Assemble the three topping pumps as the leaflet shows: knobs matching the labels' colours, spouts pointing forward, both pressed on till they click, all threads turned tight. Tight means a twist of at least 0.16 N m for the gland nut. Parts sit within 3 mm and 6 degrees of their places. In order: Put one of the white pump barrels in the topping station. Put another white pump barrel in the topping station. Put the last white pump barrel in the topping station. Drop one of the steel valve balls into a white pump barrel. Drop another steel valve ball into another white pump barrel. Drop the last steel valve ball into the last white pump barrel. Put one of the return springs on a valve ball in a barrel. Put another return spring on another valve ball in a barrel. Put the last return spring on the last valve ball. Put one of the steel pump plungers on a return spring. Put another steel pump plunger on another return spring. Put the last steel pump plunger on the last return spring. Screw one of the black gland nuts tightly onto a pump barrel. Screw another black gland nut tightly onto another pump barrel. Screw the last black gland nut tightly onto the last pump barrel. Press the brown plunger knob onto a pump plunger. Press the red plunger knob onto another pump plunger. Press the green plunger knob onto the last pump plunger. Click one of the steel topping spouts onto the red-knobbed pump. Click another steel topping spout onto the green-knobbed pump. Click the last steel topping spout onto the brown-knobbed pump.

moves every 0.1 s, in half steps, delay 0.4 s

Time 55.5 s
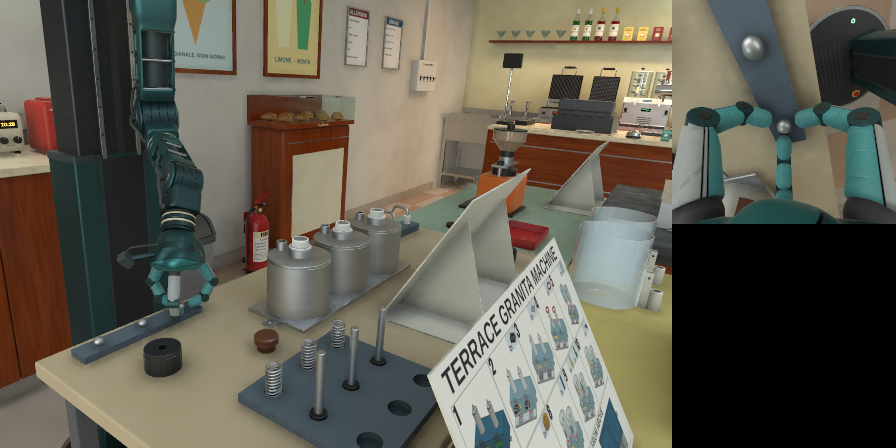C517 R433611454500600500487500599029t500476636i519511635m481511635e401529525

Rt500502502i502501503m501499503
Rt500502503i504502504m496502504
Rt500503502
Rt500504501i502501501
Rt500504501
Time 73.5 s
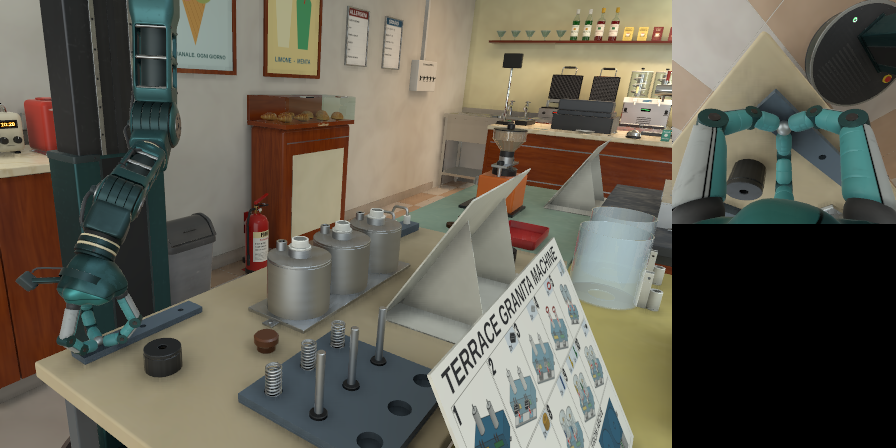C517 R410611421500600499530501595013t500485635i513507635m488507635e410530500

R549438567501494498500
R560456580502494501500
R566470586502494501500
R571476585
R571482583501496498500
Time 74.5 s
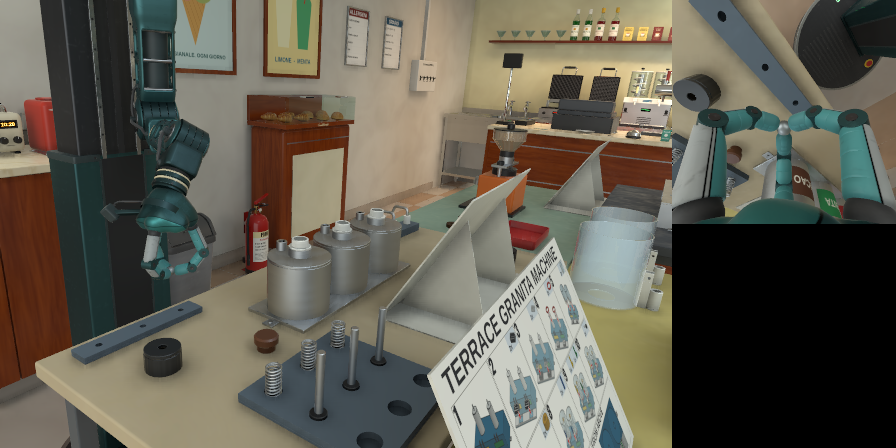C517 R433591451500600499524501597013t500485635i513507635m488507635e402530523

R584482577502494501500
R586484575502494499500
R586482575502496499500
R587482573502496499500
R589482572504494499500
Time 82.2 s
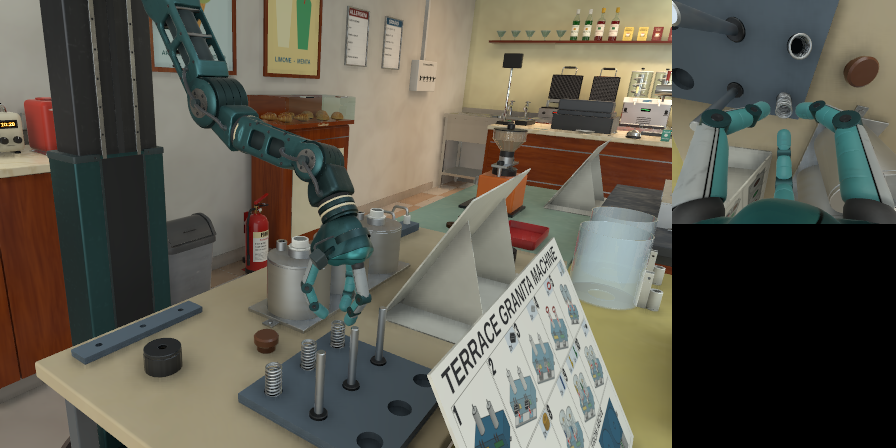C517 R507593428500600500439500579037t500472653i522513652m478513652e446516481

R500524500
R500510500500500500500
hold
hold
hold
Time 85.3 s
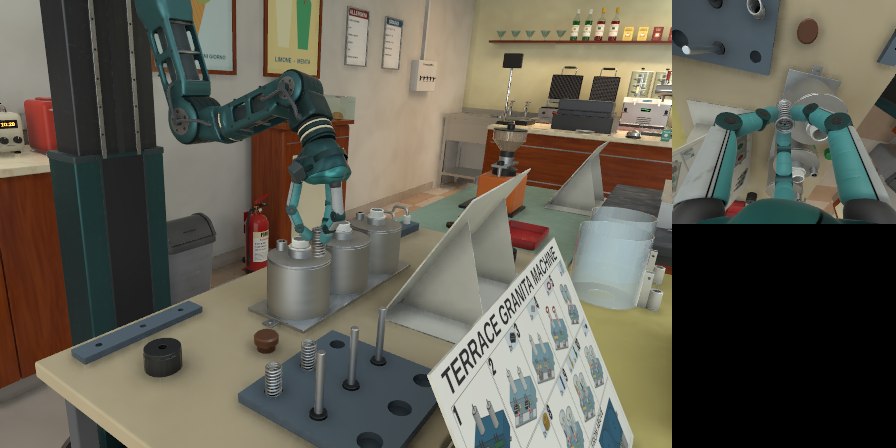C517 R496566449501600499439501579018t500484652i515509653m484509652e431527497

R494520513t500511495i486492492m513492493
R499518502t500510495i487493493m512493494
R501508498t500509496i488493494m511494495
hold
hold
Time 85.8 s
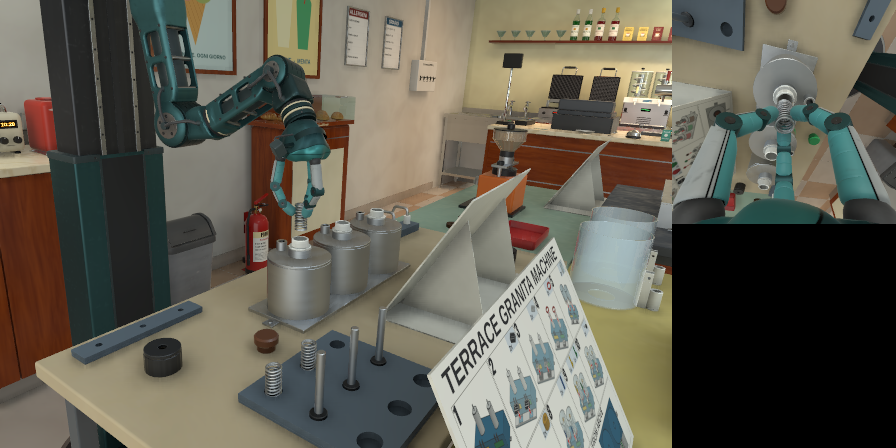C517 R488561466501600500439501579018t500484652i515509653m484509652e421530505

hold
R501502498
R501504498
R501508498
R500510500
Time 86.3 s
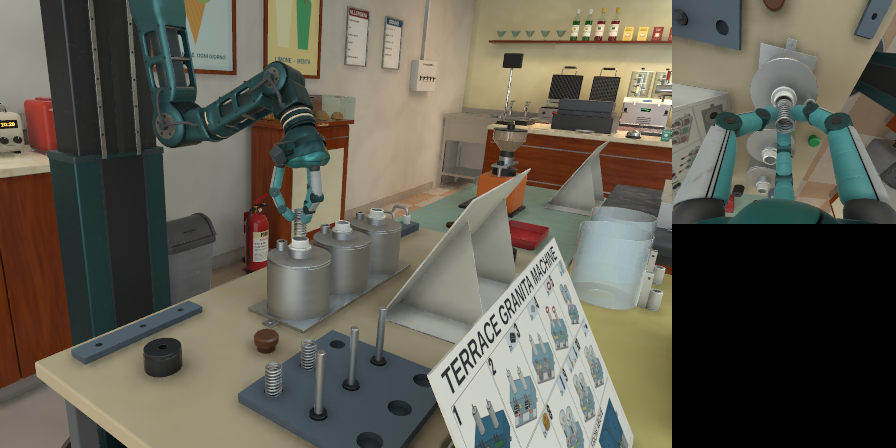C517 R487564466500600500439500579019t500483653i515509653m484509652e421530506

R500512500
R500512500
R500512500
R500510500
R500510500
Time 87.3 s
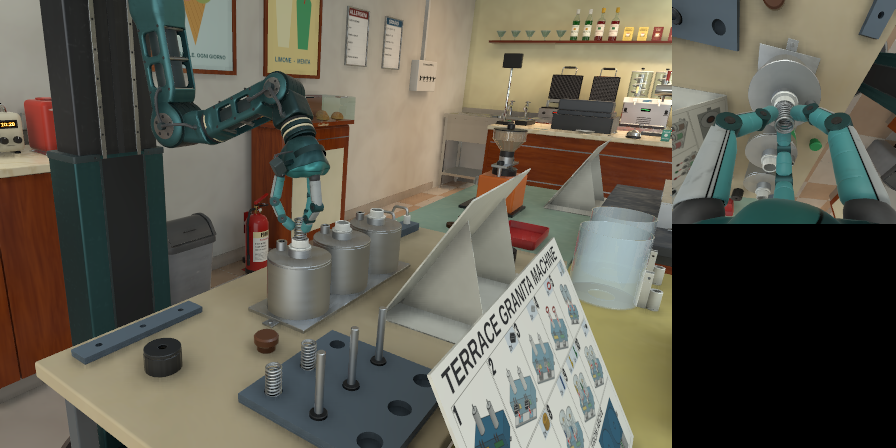C517 R488568465500600500439500579019t500483653i515509653m484509652e420530506

hold
R500502500
hold
hold
Rt500505498i494497497m506497497
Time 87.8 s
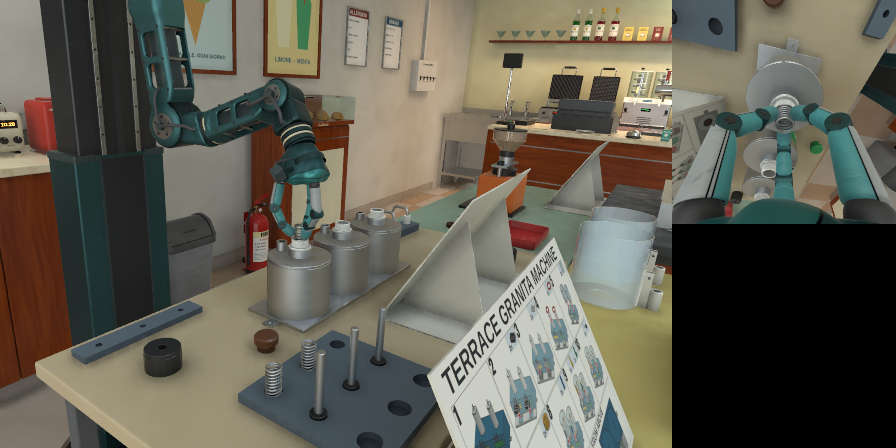C517 R487572465500600500439500579019t500483653i515509653m484509652e419530506

R500498500t500500499i499500500m501500500
R500496500t500499500i501500500m499500500
R500496500t500499500i501501500m499501500
R500492500t500498500i502501500m498501500
R499488498t500497500i502501500m498501500
R496480486500504500500t500491500i507504500m493504500
R493476473500506500500m494503500
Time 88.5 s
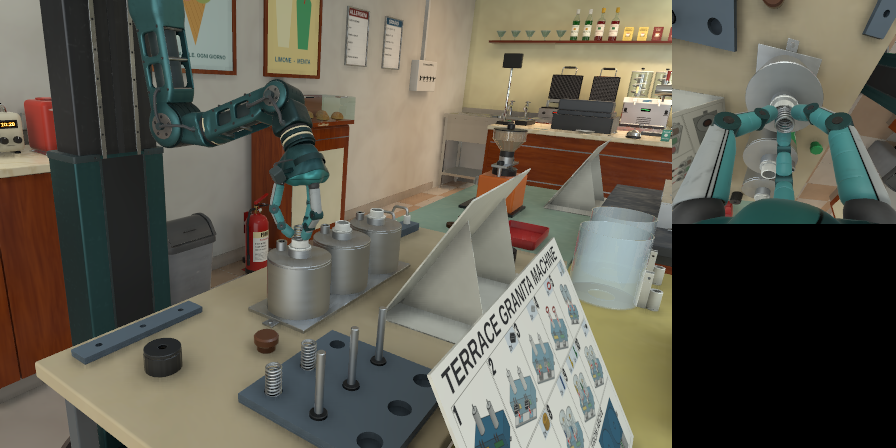C517 R487572465500600500439500579021t500482653i517510653m483510653e419530506

R492486462499506502500
R492498462499506502500
R495502476500504500500
hold
hold
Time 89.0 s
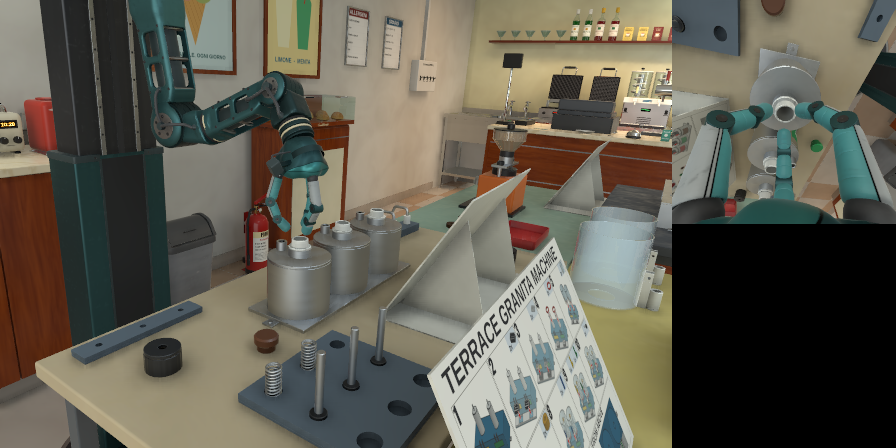C517 R487567463500600500441500581035t500474653i522513653m478513653e420530505

hold
hold
B501500500
B509500498
B524500494
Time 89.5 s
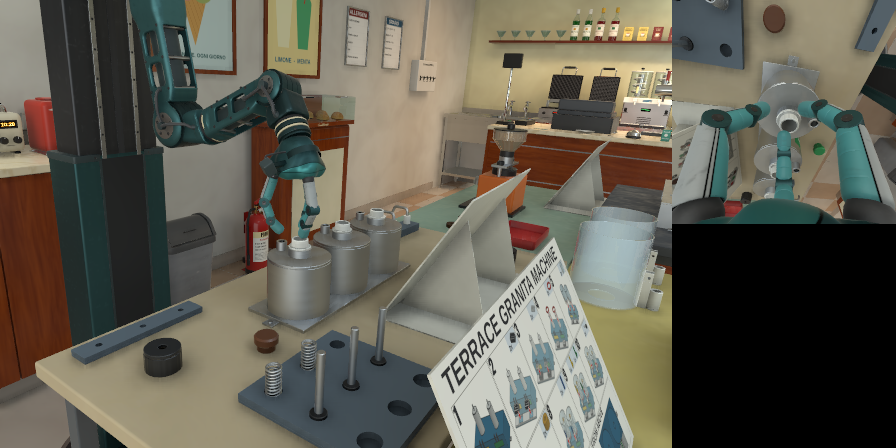C517 R486567457500600500443500582039t500472653i524514653m476514653e421530504

B539500489
B549499486
B552499485
B548499488
B537499491
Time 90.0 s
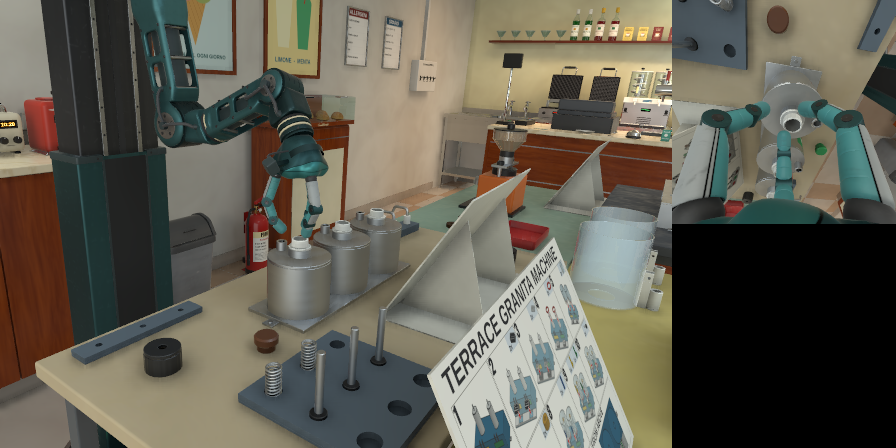C517 R488566455501600500444501583039t500472653i524514653m476514653e425530501

B522500495
hold
hold
hold
hold
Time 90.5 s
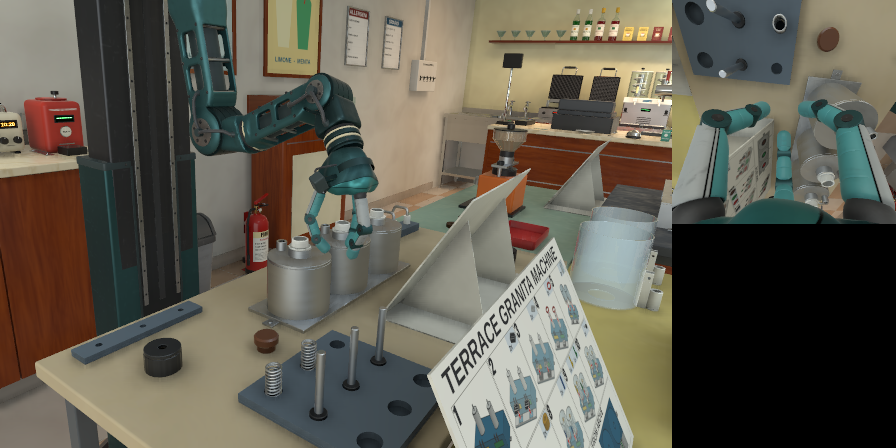C517 R508568436499600500448499585039t500472653i524514653m476514653e445530486

hold
hold
hold
hold
R484516480500504500500
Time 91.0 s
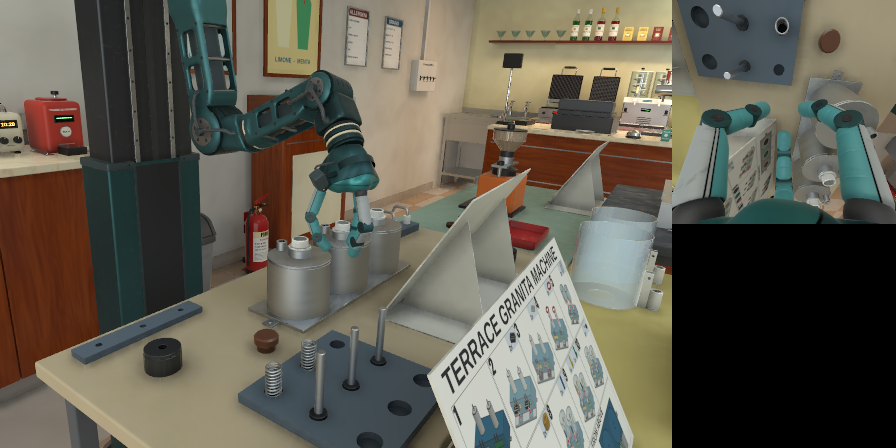C517 R507567436500600500448500585039t500472653i524514653m476514653e446530485

R472536452500508500500
R463550432500510500500
R459558422498512500500
R460568427498512500500
R463572438498512500500
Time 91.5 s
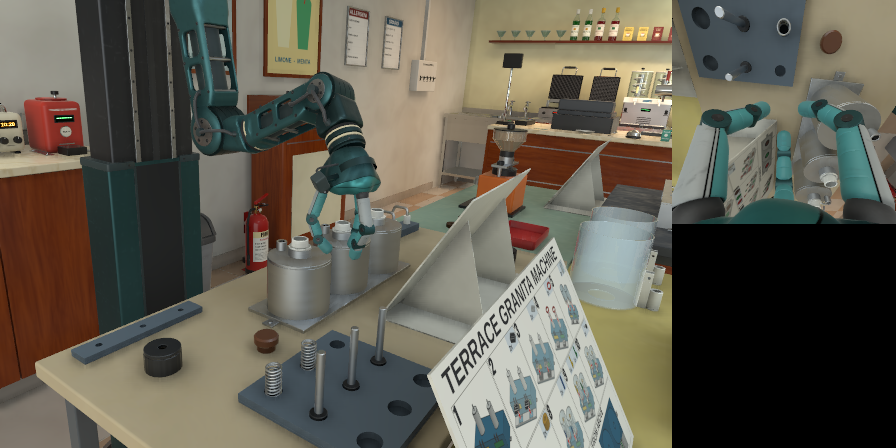C517 R507568434500600500449500586039t500472653i524514653m476514653e446530485

R475568459498510500500
R487558478498508500500
R496534491
R501510496498502500500
hold
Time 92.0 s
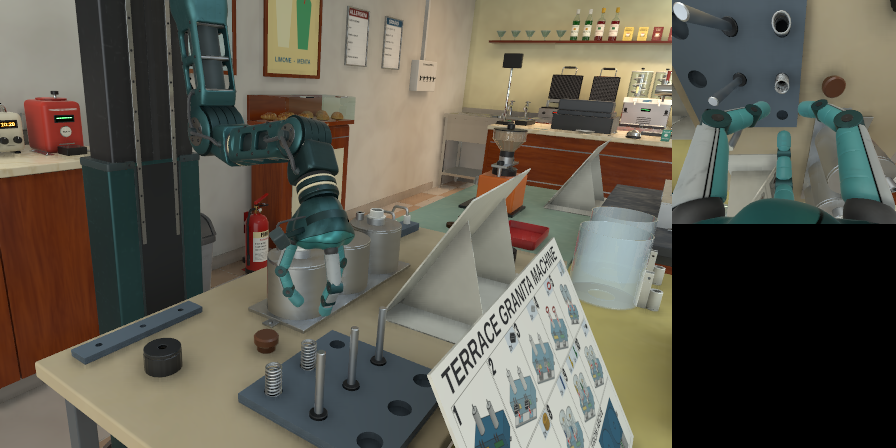C517 R497585415500600500458500591039t500472653i524514653m476514653e446529480

hold
R500524500
R500546500
R502540500
R502524500
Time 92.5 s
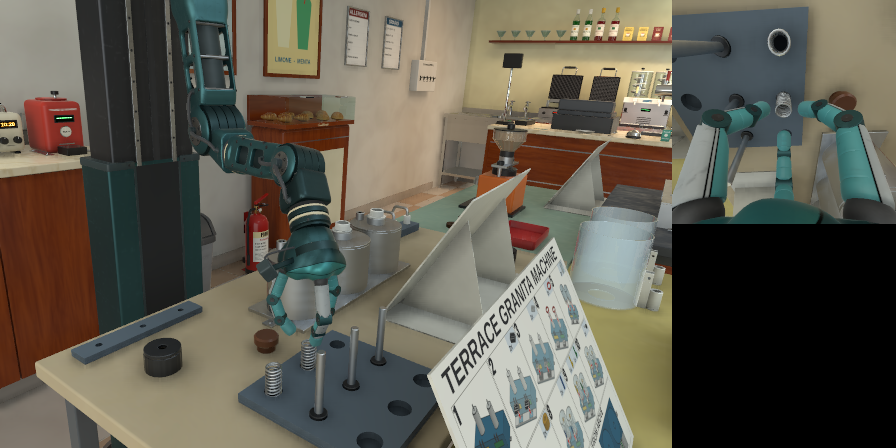C517 R495593412500600500462500592039t500472653i524514653m476514653e446529479

R500512500
hold
hold
Rt500504500i496498500m503498500
Rt500506500i494497500m505497500
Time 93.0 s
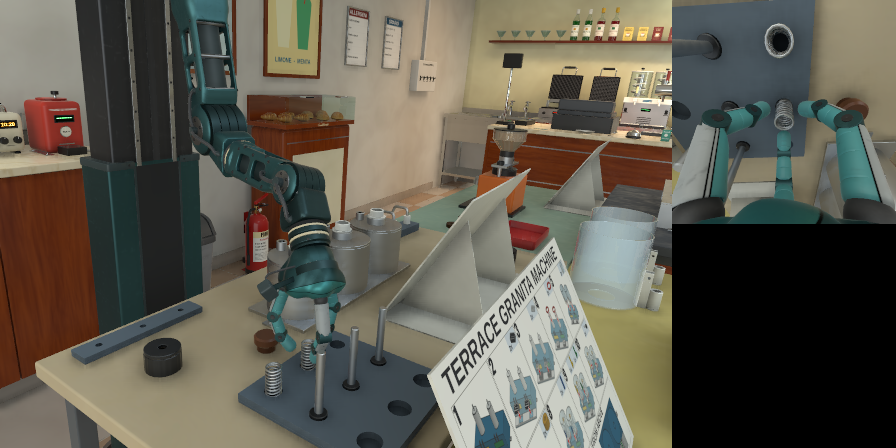C517 R496601412500600500462500592039t500472653i524514653m476514653e447529478

Rt500506500
Rt500506499i494496499m505497499
Rt500506499i494497499m505497499
Rt500505500i494497500m505497500
Rt500502500i498499500
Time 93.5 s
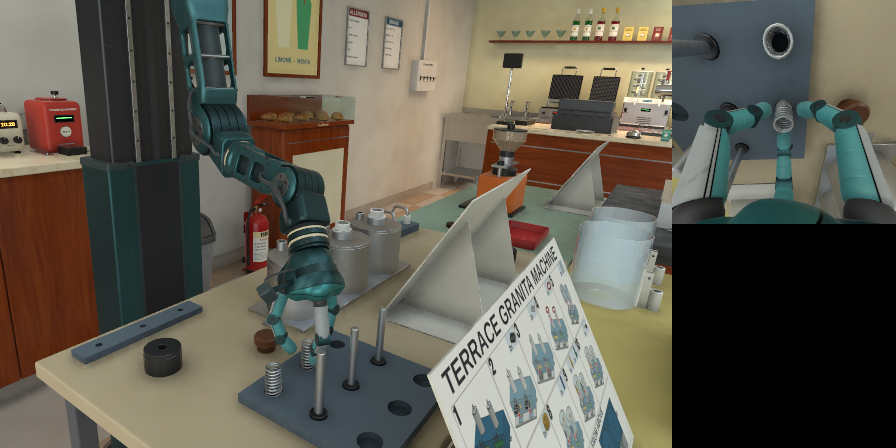C517 R495601412500600500462500592034t500475653i522513653m478513653e447529478

Rt500502498i495497497m504498498
R500500500t500508496i489494493m510494494
Rt500513494i484490490m515491491
R500496500t500511496i487492493m513493493
R500470500t500510495
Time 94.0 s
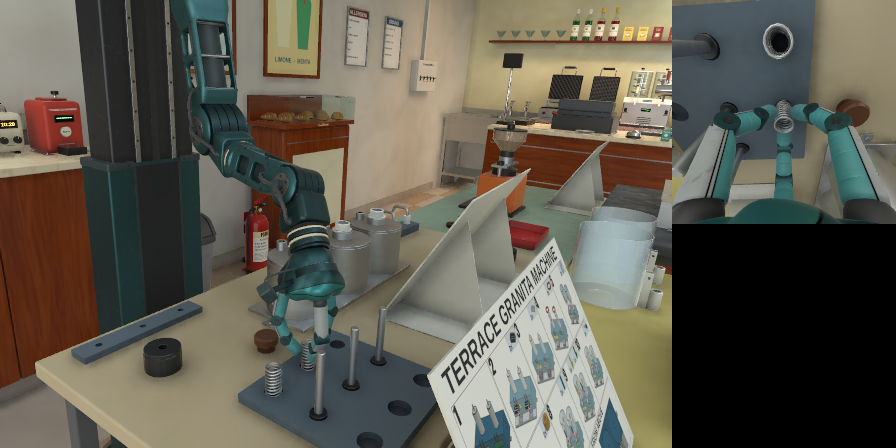C517 R495601412500600500462501592022t500481653i516509654m483510653e447529478

R503444505
R513434532500498500500
R526436564502494500500t500511495i486491492m514492492
R533444586502494500500i485491492
R535454597500494500500
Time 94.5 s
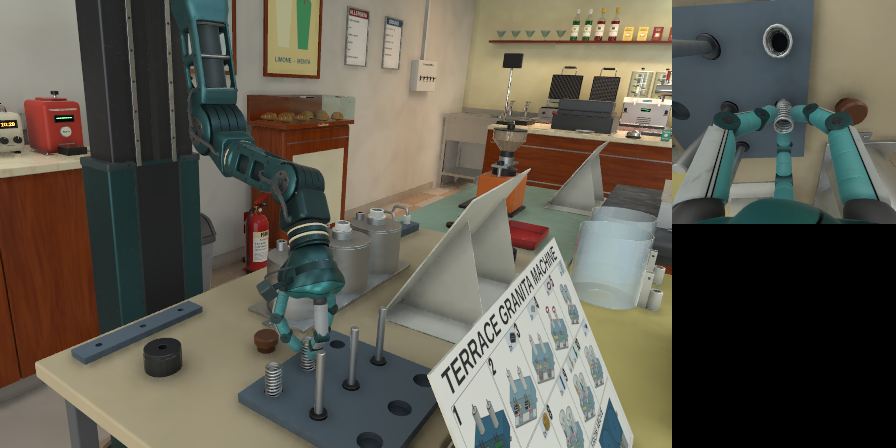C517 R495599412500600500462501592019t500482652i515509652m484509652e447529478

R529460602502494500500
R527462601502494500500
R524462600502494500500
R521462604502494500500
R518462605502494500500
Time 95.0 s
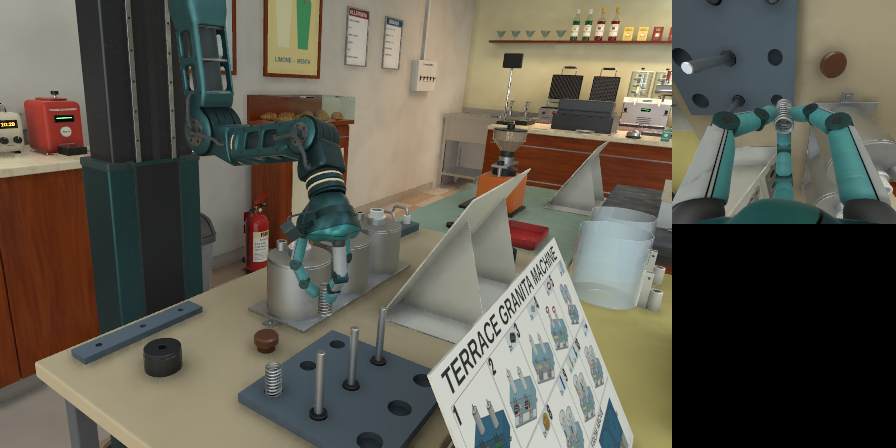C517 R502583429501600499458501591019t500482652i515509652m484509652e442530486

R514460604502494500500
R510462605502494500500
R506462606502494500500
R502462605502494500500
R500464603502494500500
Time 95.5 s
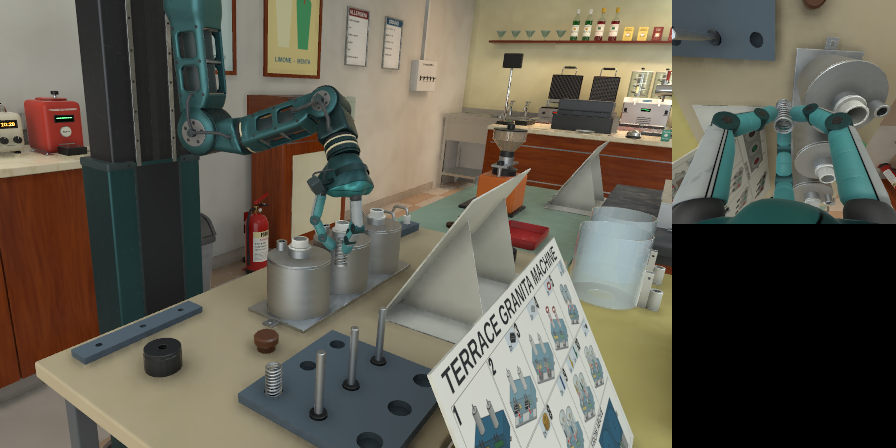C517 R507572457501600499453501588019t500482652i515509652m484509652e438531492

R498476594502494500500
R498492580
R499510549
R500520516501498502500
R500516500
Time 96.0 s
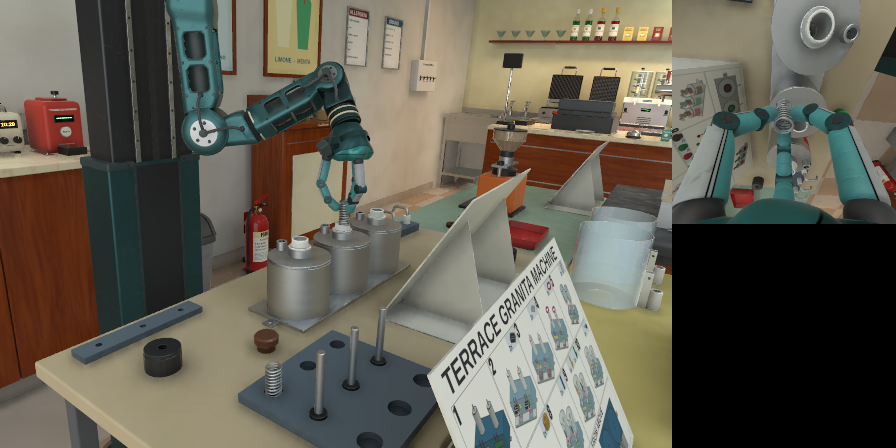C517 R508562485501600499448502585019t500482652i515509652m484509652e439531493

R499506498502500500500
hold
hold
R502500500i486490492m514491492
R502502500
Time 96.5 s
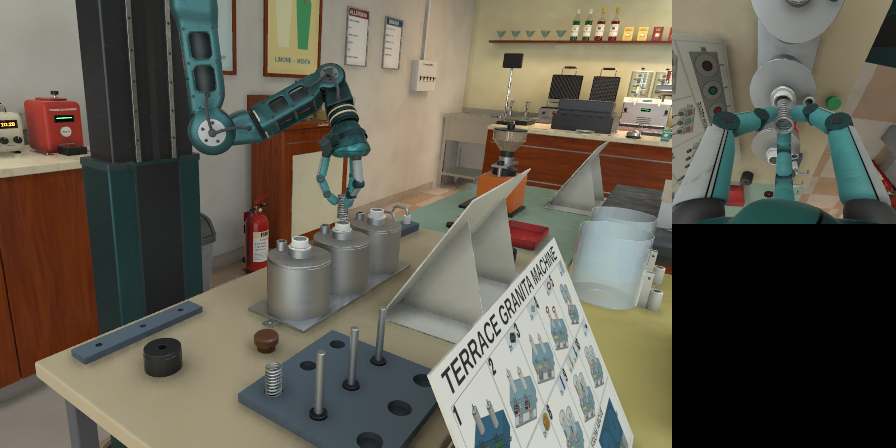C517 R508563496500600499446501584019t500482652i515509652m484509652e439531494

R502506500t500510495i488492493m511492493
R502510500t500508497i491493495m509494495
R500512500i491493495m509493495
R500510500i491493495m509493495
R500510500t500508496i491493495m509493495
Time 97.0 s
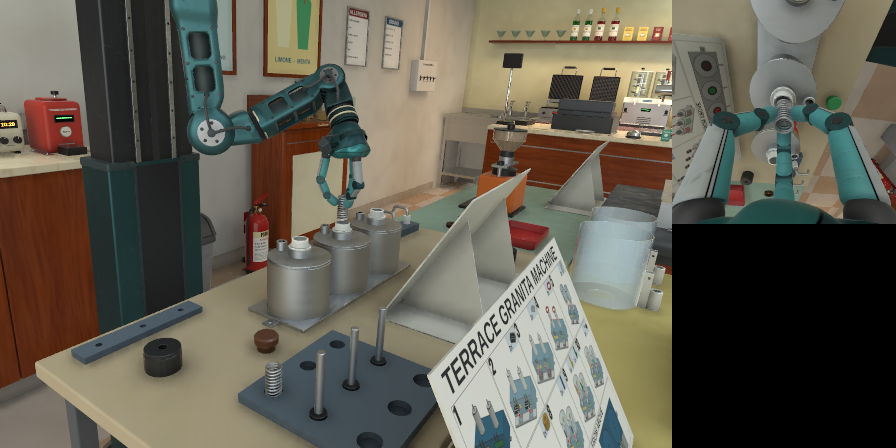C517 R508564496500600500446500584019t500482652i515509652m484509652e439531494

R500512500i491493495m509493495
R500512500i491493495m509493495
R500510500i491493495m509493495
R500510500i491493495m509493495
R500512500i491493495m509493495
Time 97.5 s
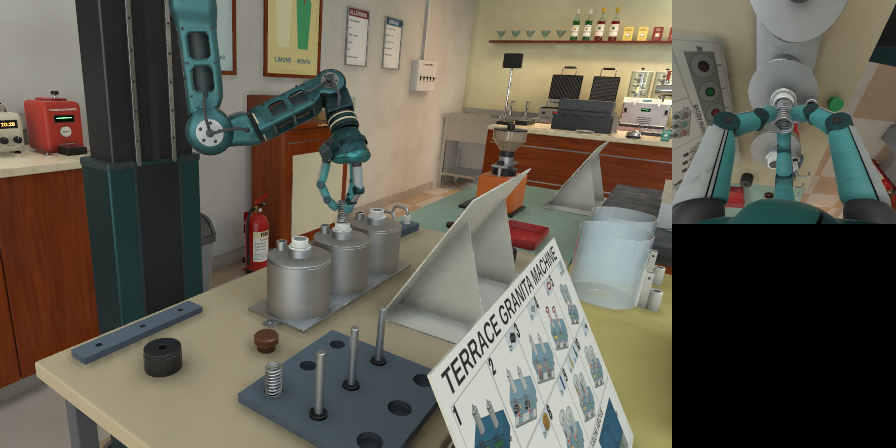C517 R508567496500600500446500584019t500482652i515509652m484509652e438531494

R500512500i491493495m509493495
R498512500i491493495m509493495
R500510500i491493495m509493495
R500506500i491493495m509493495
Ri491493495m509493495
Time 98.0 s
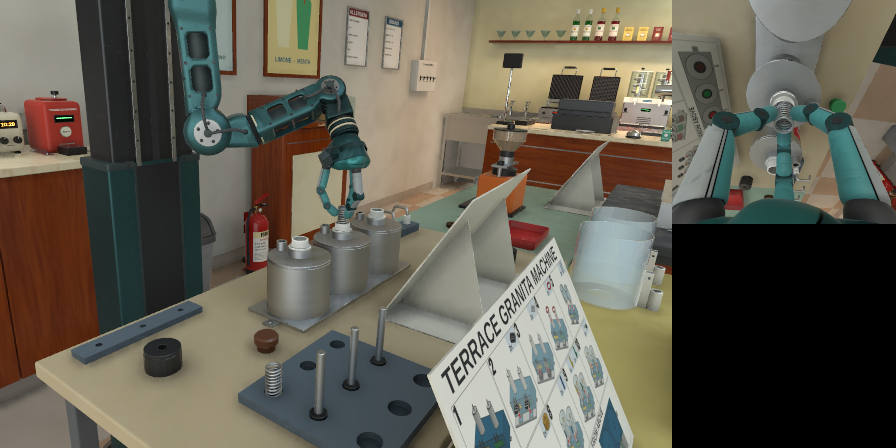C517 R508570496500600500446500584019t500482652i515509652m484509652e438531494

Ri491493495m509493495
Ri491493495m509493495
Rt500506497i493494496m507495496
R500498500t500502499i498498499m502498499
Rt500499500i501500500m499500500
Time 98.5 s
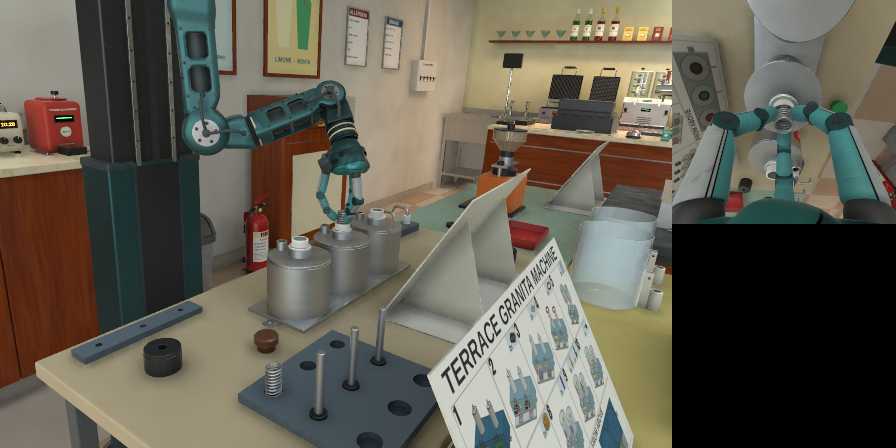C517 R508572496500600500446500584019t500482652i515509652m484509652e437531494

R500498500t500499500i501501500
R500496500t500498500i501501500m499501500
R500492500t500498500i502501500m498501500
R499488494t500494500i506503500m495503500
R500486465500504500500t500494500i506504500m494503500
R498488432500506500500t500495500
R495502408500508500500t500497500
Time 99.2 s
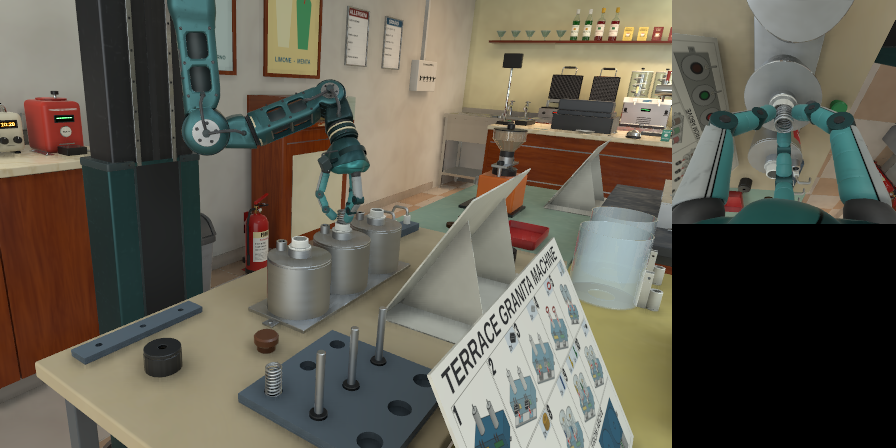C517 R508571496500600500446500584024t500480652i517510652m482510652e437531494

R493516398500510500500
R490524393500510500500
R488524394498510500500
R486524396498510500500
R484524395498510500500i501500500
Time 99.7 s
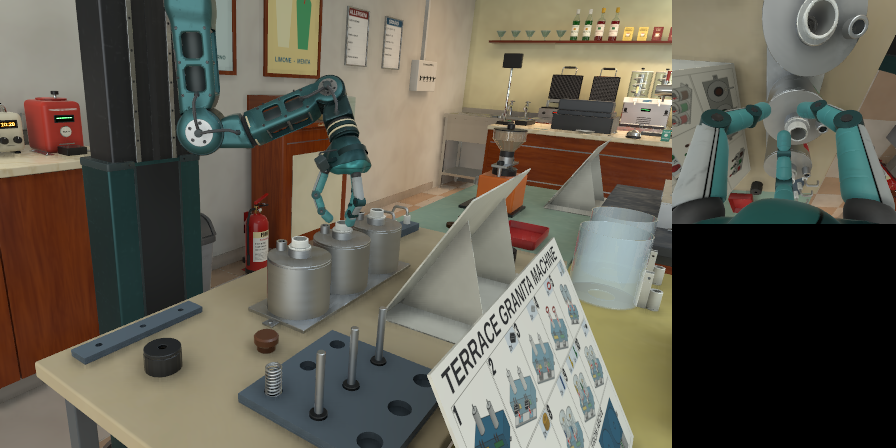C517 R507570480500600500451500587037t500473652i523513652m477513652e436531493

R482526395498510500500
R479526396498510500500
R475524397498510500500
R471524397496510499500
R469526398498510500500
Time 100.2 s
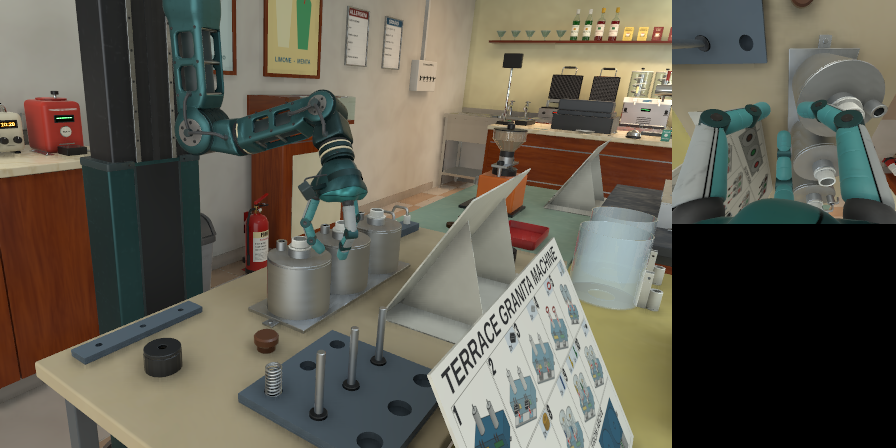C517 R504576452500600501459499591038t500473652i524514652m477514652e436531492

R466524400498510500500
R464524399498512501500
R461524402498510501500
R458526408498510500500
R458526416498510500500
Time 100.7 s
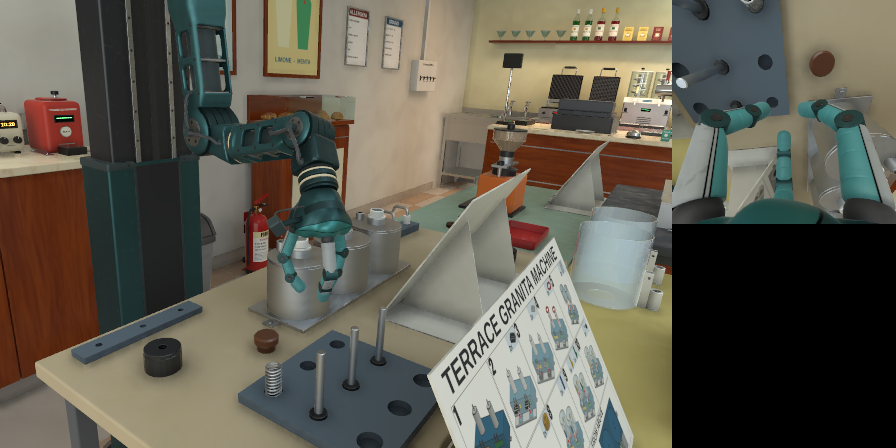C517 R497583424500600501468499595038t500473652i524514652m477514652e442530486

R468528435498508500500
R477528458
R488518481498502501500
R497506493
hold
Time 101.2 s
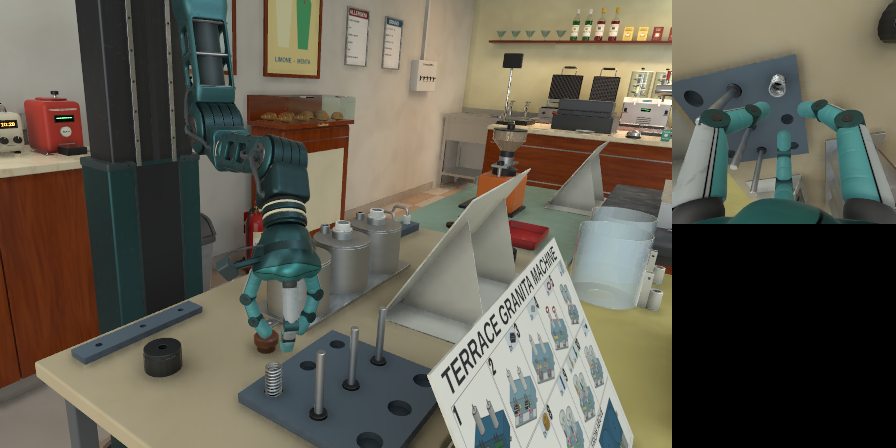C517 R486590399500600501477499597038t500473652i524514652m477514652e447528473

hold
R500524500
R500544500
R500540500
R502524500
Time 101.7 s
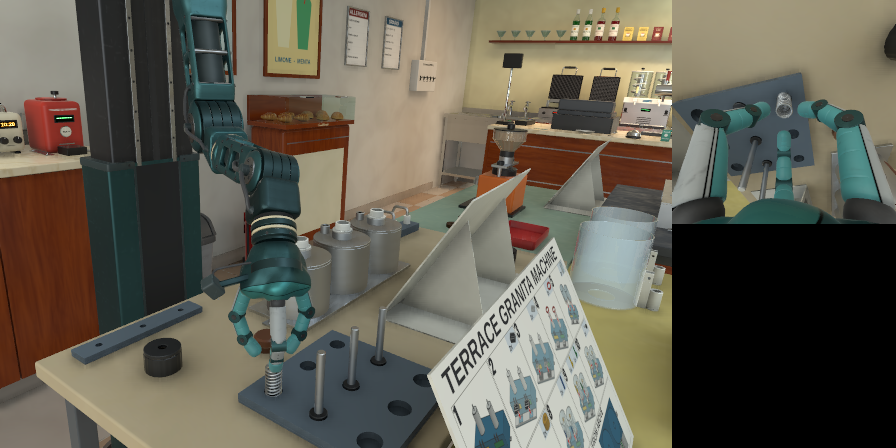C517 R484593395500600500478500598038t500473652i524514652m477514652e448526469

R502510500
R500502500
hold
hold
Rt500502500i498499500m501499500
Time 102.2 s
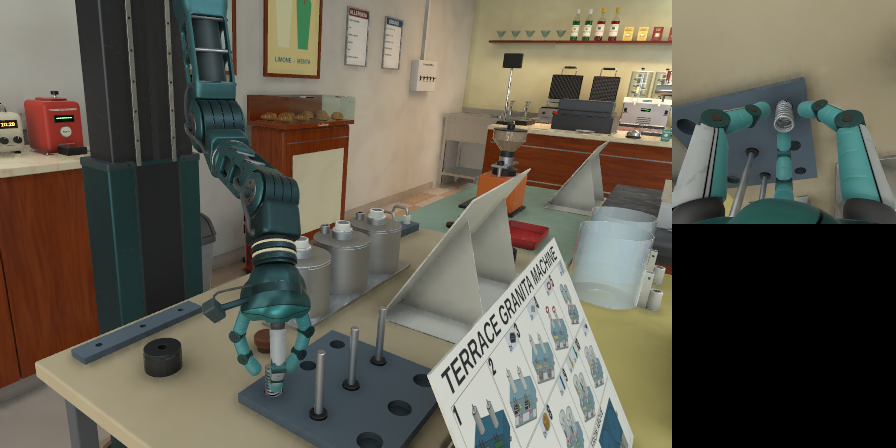C517 R484601395500600500478500598038t500473652i524514652m477514652e449526468

Rt500504500i496498500m503498500
hold
Rt500504501i496497500m503498501
Rt500504501i496497500m503498501
Rt500504500i496497500m504498500
Rt500506500i496497500m505497500
Rt500506500i495497500m505497500
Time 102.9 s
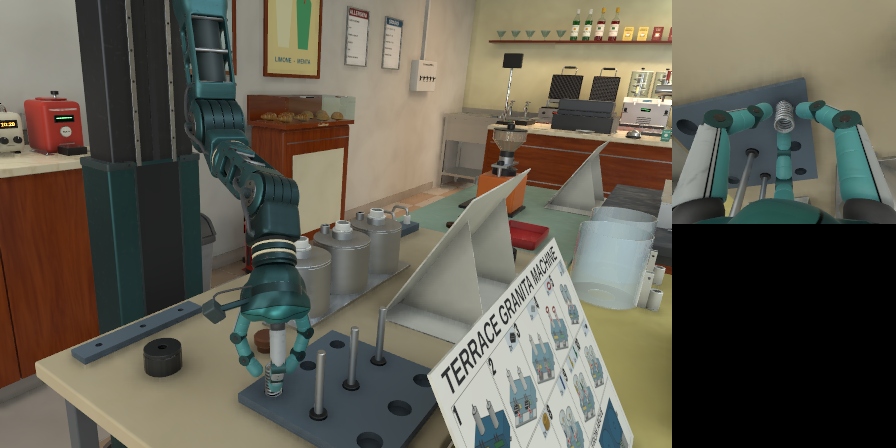C517 R484601395500600500478500598033t500476652i521512652m479512652e449526468

Rt500505500i495497500m505497500
Rt500503498i496498498m504498498
Rt500508496i490494494m510494494
Rt500513493i484491490m516491490
R500496500t500514493i483490490m517491490
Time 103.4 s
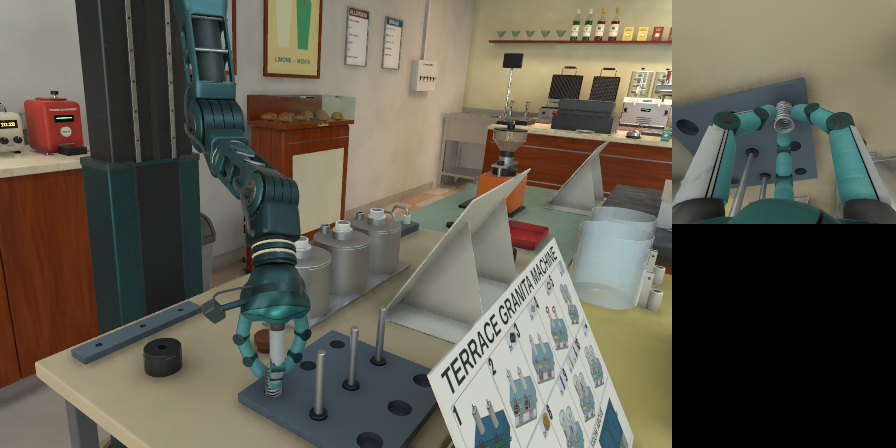C517 R484601395500600500478500598021t500482653i516509653m483510653e449526468

R500472500
R503446505t500513494
R516436535500496500500
R530442571502492500500
R540456592502490500500
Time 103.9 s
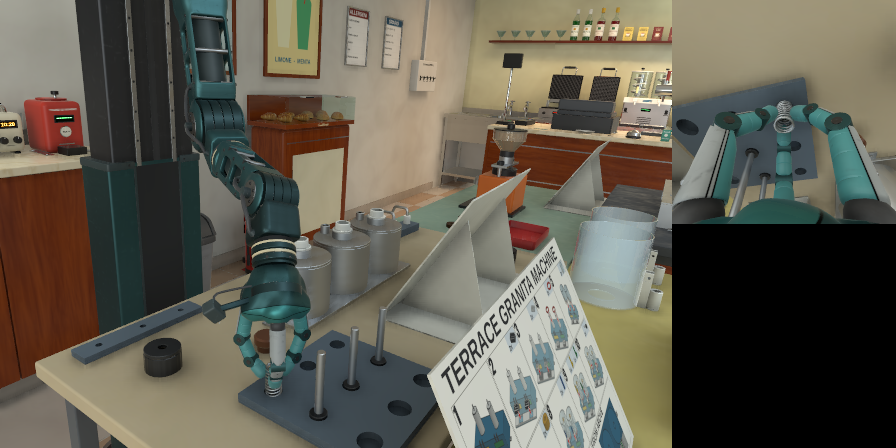C517 R484601395500600500478500598018t500483652i515509652m485509652e448526468

R542468600500490500500
R543474603500490500500
R543476603502490500500
R542476602502490500500
R540476602502490500500
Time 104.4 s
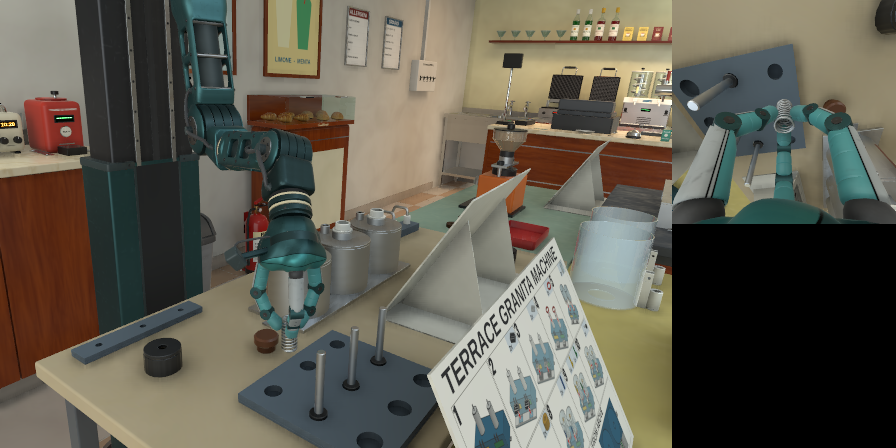C517 R489587408500600500474500596018t500483652i515509652m485509652e445529478

R541476604502490499500
R541476604502490499500
R539474604502490500500
R539474604502490500500
R539476604502490500500
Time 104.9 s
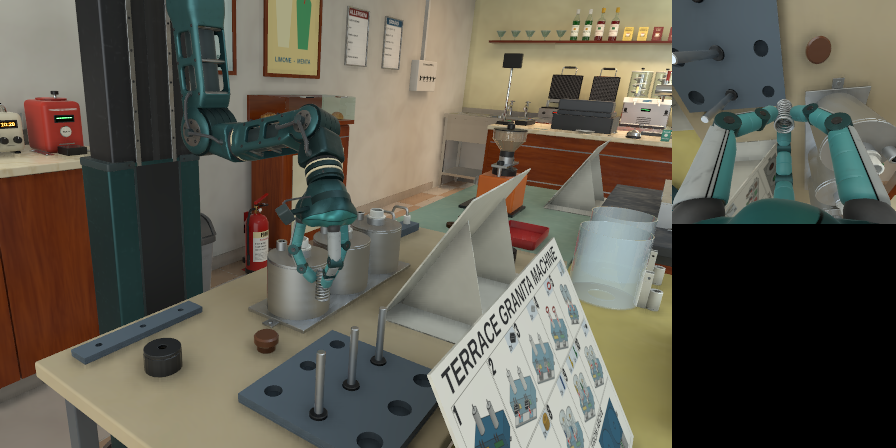C517 R500580435500600499465501594018t500483652i515509652m485509652e440531489

R537476605502490500500
R537474605502490500500
R535474605502490500500
R535474605502490500500
R534474607502490500500
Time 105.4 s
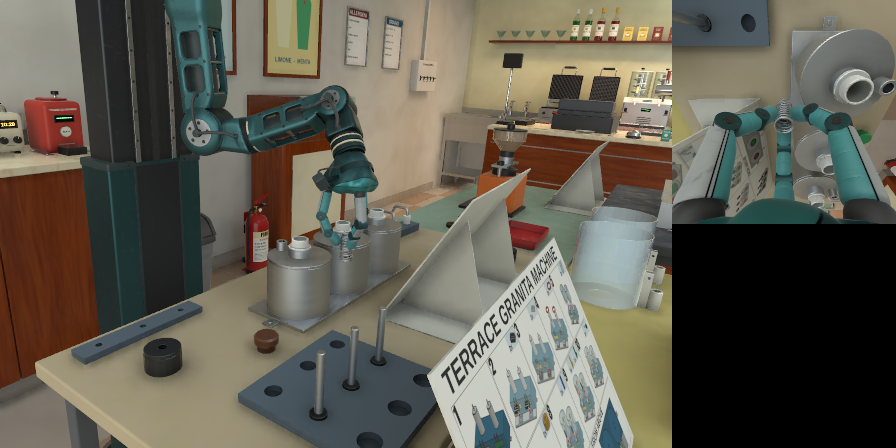C517 R510573464500600499456501590018t500483652i515509652m485509652e440531492

R534474607502490500500
R532474606502490500500
R532474606502490500500
R531478604502490500500
R527488593502492500500
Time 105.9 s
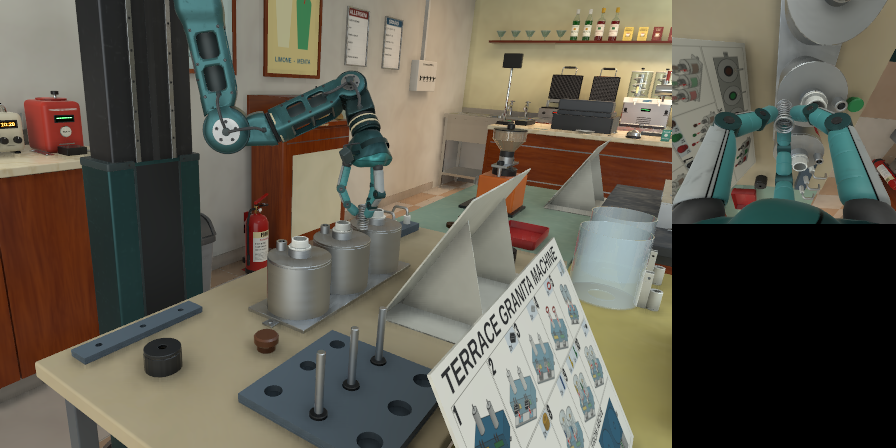C517 R519566492500600499448501586018t500483652i515509652m485509652e449530496

R521502575502492500500
R512516544
R503522513
R500514500
hold
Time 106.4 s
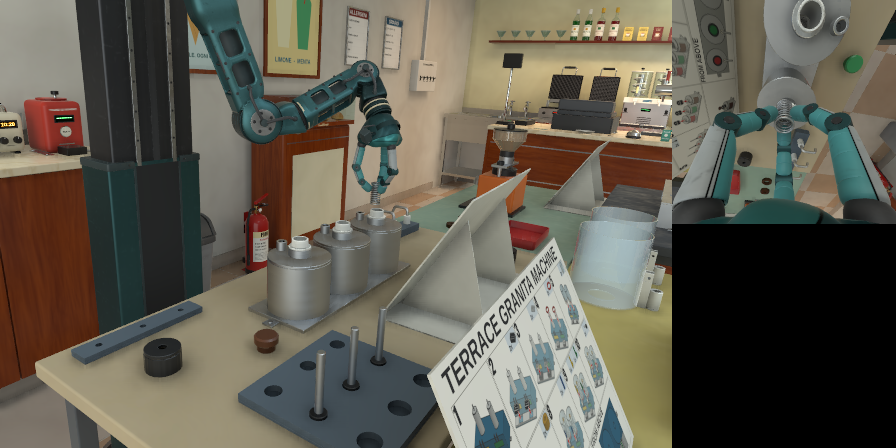C517 R527560520500600499441501581018t500483652i515509652m485509652e462525507

R500500498
hold
hold
R500504498
R500506498
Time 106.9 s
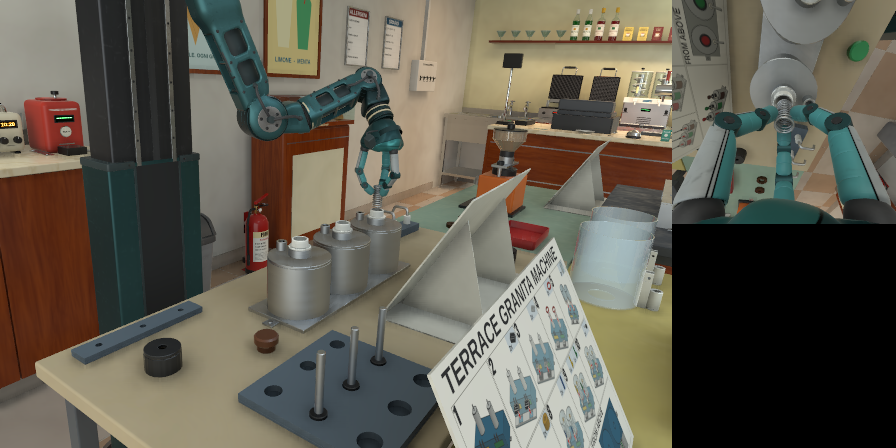C517 R529564525500600500439500579018t500483652i515509652m485509652e463524509

R500508498
R500510498
R498512500
R498512500
R500512500
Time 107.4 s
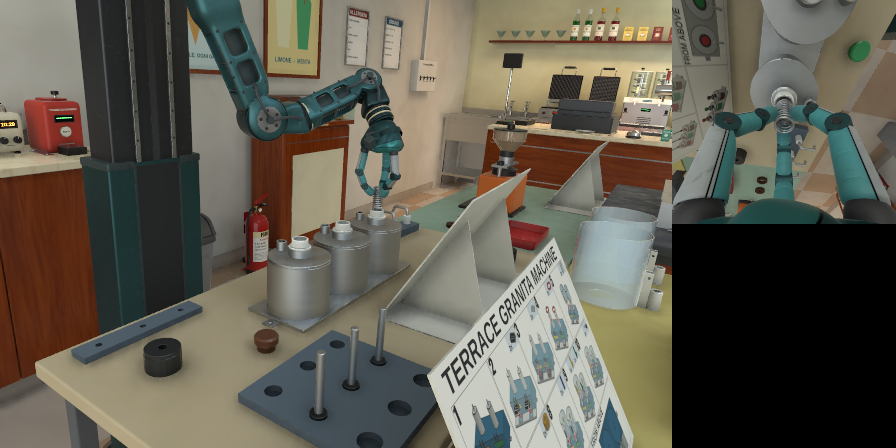C517 R529564525500600500439500579018t500483652i515509652m485509652e463525509

R500510500
R500510500
R500512500
R500512500
R500510500
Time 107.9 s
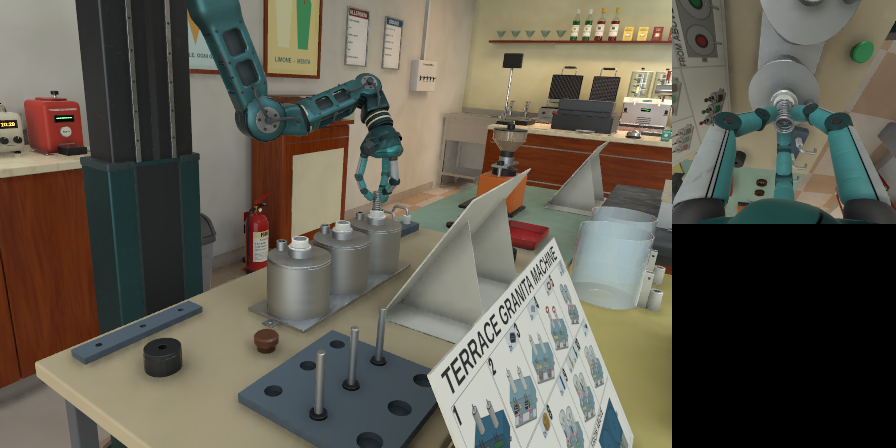C517 R529567525500600500439500579018t500483652i515509652m485509652e462525508

R500510500
R500510500
R500506500
R500502500
hold
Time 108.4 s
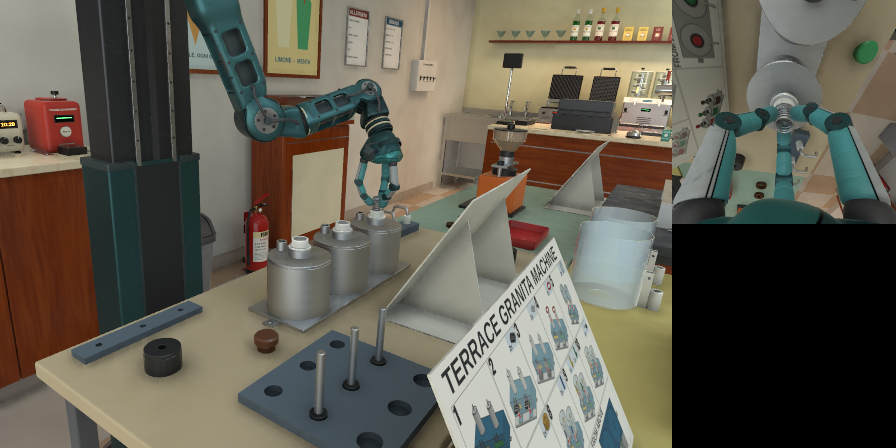C517 R529570525500600500439500579018t500483652i515509652m485509652e462525508

hold
Rt500507497i492495496m508496496
R500498500t500499500i499500500m501500500
R500496500i501500500m499500500
R500496500t500498500i501501500m499501500
R500492500t500498500i502501500m498501500
R499486494t500498500
R498480465t500492500i507504500m493504500
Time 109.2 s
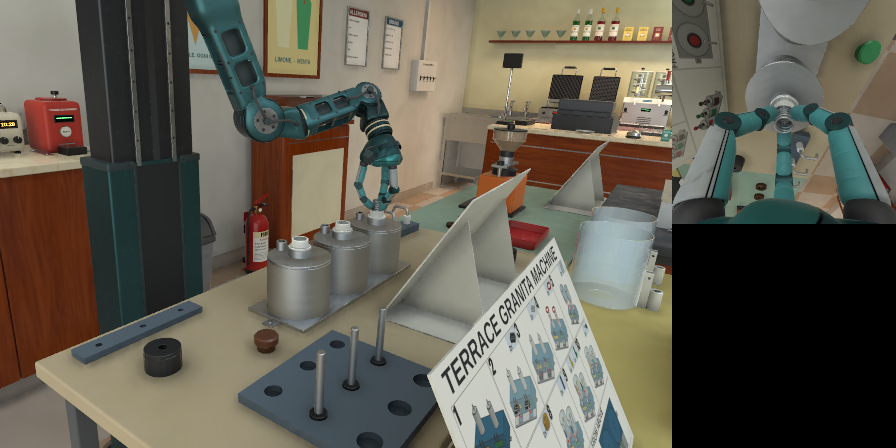C517 R529572525500600500439500579020t500482653i516509653m484509652e461525508

R496480431500502500500
R494490406m495503500
R492504393500502500500
R491510389
R491510391498504500500
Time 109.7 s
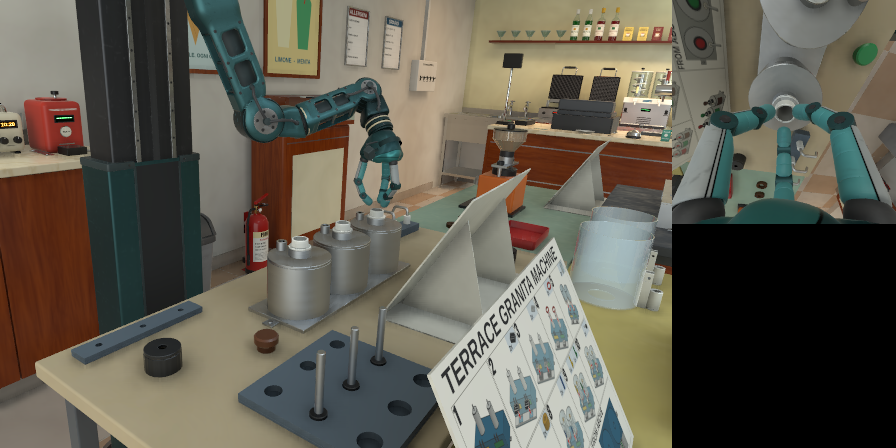C517 R529569522500600500439500579027t500478653i519511653m481511653e461525507

R493510391
R493512391
R493512391500502500500
R493510389500504500500
R493510389
